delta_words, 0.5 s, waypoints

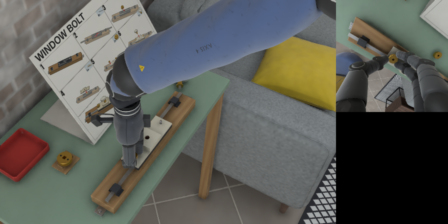R -89 922 620, 0 100 0, 3 0 100, 16, tips 0 -20 176, 15 20 178, -15 17 178. Base. Camera 992, 0 77 64, 100 0 0

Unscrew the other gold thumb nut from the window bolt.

R left 2 up 5 away 1 cw 17 open 13t500494500i500505500m500508500 B500500500
